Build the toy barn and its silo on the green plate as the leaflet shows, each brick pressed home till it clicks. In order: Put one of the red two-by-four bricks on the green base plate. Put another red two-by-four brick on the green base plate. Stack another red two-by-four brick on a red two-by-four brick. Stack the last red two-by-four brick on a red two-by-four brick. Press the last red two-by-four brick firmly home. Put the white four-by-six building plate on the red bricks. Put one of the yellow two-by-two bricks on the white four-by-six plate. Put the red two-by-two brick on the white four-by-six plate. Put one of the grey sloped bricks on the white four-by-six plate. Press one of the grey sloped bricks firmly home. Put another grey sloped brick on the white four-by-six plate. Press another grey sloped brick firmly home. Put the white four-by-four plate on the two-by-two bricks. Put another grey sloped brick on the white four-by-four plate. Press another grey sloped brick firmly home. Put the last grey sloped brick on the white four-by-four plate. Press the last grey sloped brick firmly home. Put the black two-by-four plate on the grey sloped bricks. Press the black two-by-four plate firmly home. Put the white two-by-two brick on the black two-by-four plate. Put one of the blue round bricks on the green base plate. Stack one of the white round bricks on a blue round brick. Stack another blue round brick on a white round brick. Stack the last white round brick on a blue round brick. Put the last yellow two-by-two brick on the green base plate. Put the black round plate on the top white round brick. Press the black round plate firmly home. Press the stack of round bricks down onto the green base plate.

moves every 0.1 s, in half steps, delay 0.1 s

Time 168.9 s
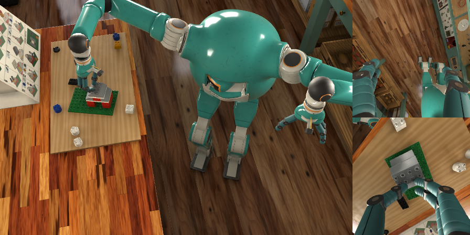C556 R416808500500600500453499412013t500485644i512515645m488515646e429762573 L606781424500600500404500529126t500575645i512426647m488426647e669758442

R496522501t500512495i500491497m500491496
Rt500505499i500496500m500497499
Rt500498502i500500502m500503501
Rm500504502
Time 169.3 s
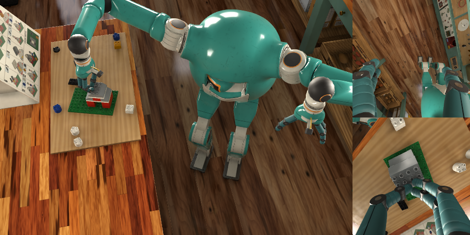C556 R415809499500600499453499412000t500495640i512509642m488506643e429763573 L606782424500600500404500529126t500575645i512426647m488426647e670758442

hold
R500510506t500494503i500503503m500502501
R500502506t500493504m500502501
R499490504t500493504i500504503m500502501
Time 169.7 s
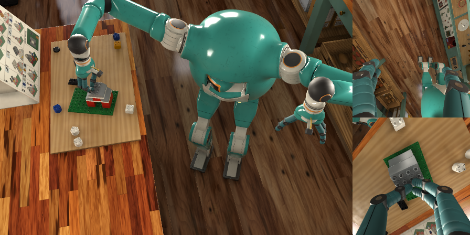C556 R415809499500600499453499412000t500493642i512510643m488510645e429763573 L606782424500600500404500529126t500575645i512426647m488426647e670758442

R501478502m500502501
R500476500t500495502i500503502m500504501
R500486500t500496501
hold
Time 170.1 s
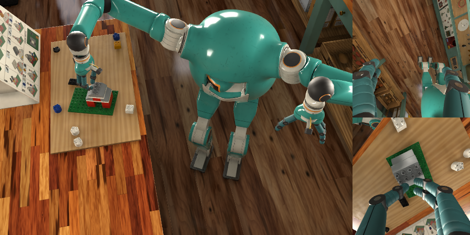C556 R415805500500600500453500412010t500486645i512514646m488513646e428763573 L606781424500600500404500529126t500575645i512426647m488426647e669758442

Ri500501500
hold
Rt500497501i500503501m500503501
Rt500483505i500517505m500517505
Rt500463505i500537504m500533504
Rt500454501i500550500m500549500
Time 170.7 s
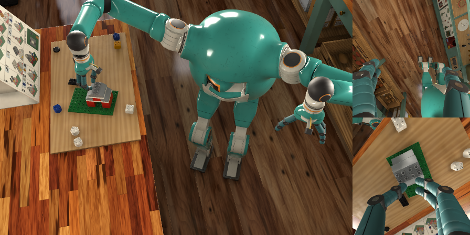C556 R415805500500600500453500412023t500479647i512519649m488519648e428762572 L606781424500600500404500529126t500575645i512426647m488426647e670758442

Rt500460496i500540496m500540497
Rt500475495i500526495m500529495
Rt500485495i500512496
hold
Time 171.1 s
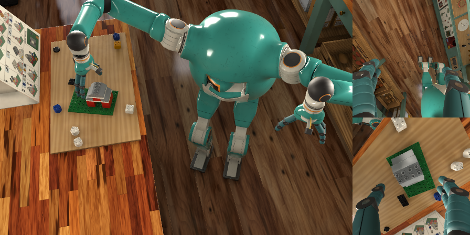C556 R415805500500600500453500412120t500431648i512568649m488567649e428762572 L606781424500600500404500529126t500575645i512426647m488426647e669758442

hold
R499494503500506500500t500500499
R495486504500514500500t500506501i500496500m500496500
R490484509500528500500t500514501i500488500m500488500
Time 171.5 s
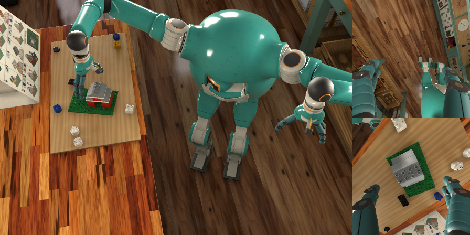C556 R415805500500600500452500412126t500424645i512574647m488574647e428762572 L606781424500600500404500529126t500575645i512426647m488426647e669758442

R486486515500544500500i500488500
R481492519500556500500t500510499i500489499m500490499
R477496522500564500500t500506499i500489499m500490499e508492512
R476498522500568500500t500505500i500489500m500489500e508492512
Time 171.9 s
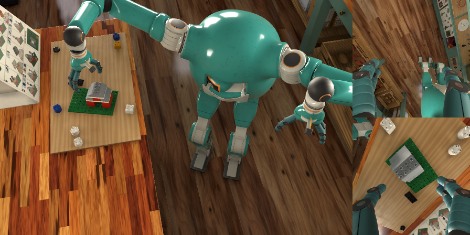C556 R413802502500600500432500426108t500437646i512562647m488562647e429762574 L606781424500600500404500529126t500575645i512426647m488426647e669758442

R476500524500570500500t500505500i500487500m500488500e509494514
R476504524500568500500t500506500i500487496m500488498e509496514
R476504522500568500500t500508500i500488492m500488494e508496512
R477506522502568499500t500509500i500486485m500487487e507494510
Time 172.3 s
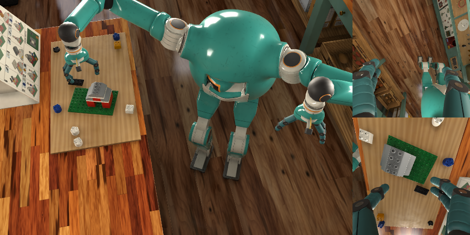C556 R407802508500600500403500474084t500445646i512545646m488547646e431761577 L606781424500600500404500529126t500575645i512426647m488426647e670758442

R478508524502568499500t500509498i500489488m500488486e508498512
R478510524501568502500t500509494i500497493m500491490e504514511
R477510522501568502500t500509491i500497498m500497496e500520508
R476512522500568500500t500510488i500498499m500498499e505506511
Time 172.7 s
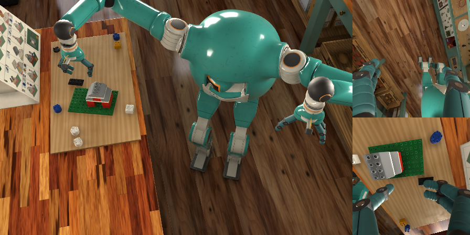C556 R402803513500600500403500525058t500456644i512531632m488531632e432762579 L606781424500600500404500529126t500575645i512426647m488426647e670758442

R476514524500568500500t500511492i500499499m500498499
R478516524500568500500t500509500i500495498m500493498
R477518522500568500500t500498501i500499500m500499500
R476520522500568500500t500499496m500501500e502510508
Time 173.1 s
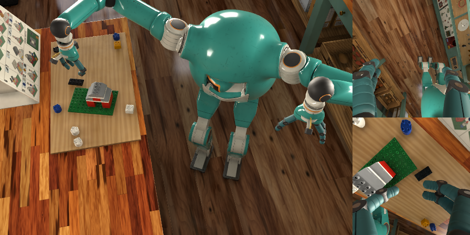C556 R397806518500600500428500569042t500469633i512529630m488528630e434762582 L606781424500600500404500529126t500575645i512426647m488426647e669758442

R476524522501568502500t500500495m500503501e500522508
R477528522503568501500t500501497m500501500
R477532522502566499500t500505499i500495498m500495499
R479536521500560500500t500501499i500501500m500501500
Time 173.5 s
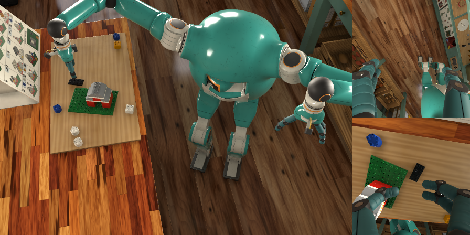C556 R392811522500600500470500595043t500468630i512528631m488528630e434765583 L606781424500600500404500529126t500575645i512426647m488426647e670758442

R483540518500552500500t500501499
R487544512500538500500
R492546507501524502500
R497538503501512502500
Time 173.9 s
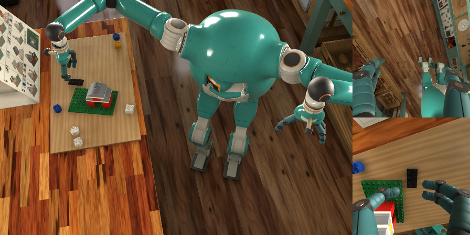C556 R388820526501600500508500600041t500470629i512528630m488528630e434767584 L606781424500600500404500529126t500575645i512426647m488426647e670758442

R501524502
R500512500
R500506500
hold
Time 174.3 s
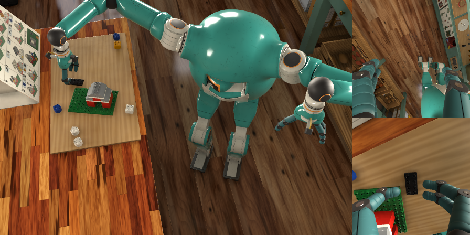C556 R387826527500600500514500599041t500470629i512529631m488529630e435768585 L606781424500600500404500529126t500575645i512426647m488426647e670758442

hold
hold
R500510500
R500522500e500500500
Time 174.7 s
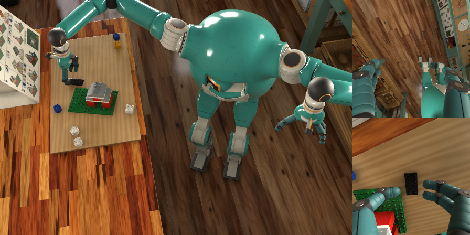C556 R387826526500600500513500599041t500470629i512529631m488529630e435768585 L606781424500600500404500529126t500575645i512426647m488426647e670758442

R500534500
R500540500
R499532498
R500522500
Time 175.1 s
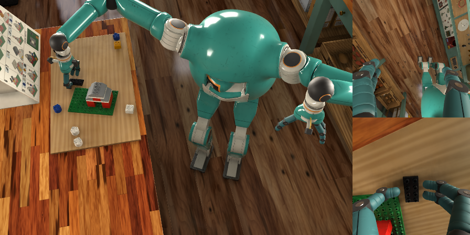C556 R387834527500600501513499599041t500470629i512529631m488529630e434769585 L606781424500600500404500529126t500575645i512426647m488426647e670758442

R500514500
R500510500t500505500i500496500m500496500
R500506500t500512500i500488500m500488500
Rt500512500i500488500
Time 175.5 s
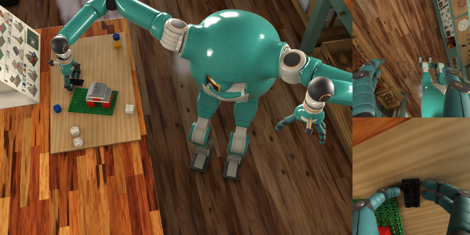C556 R387836526500600500513500599037t500473629i512527630m488527630e434770584 L606781424500600500404500529126t500575645i512426647m488426647e670758442

R500502500t500509500i500490500m500490500
R500504500t500496499i500500499m500500499
Rt500499498i500498498m500498498
Rt500502497i500497497m500496497
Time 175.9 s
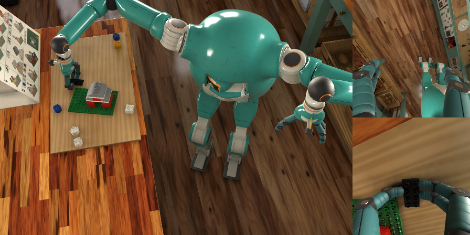C556 R387836527500600500513500599027t500477630i512521631m488521631e434770585 L606781424500600500404500529126t500575645i512426647m488426647e670758442

Rt500504498
Rt500506498i500495499m500495499
Rm500495499
R500498500
R500494500i500495499
R500486500t500506498m500494498
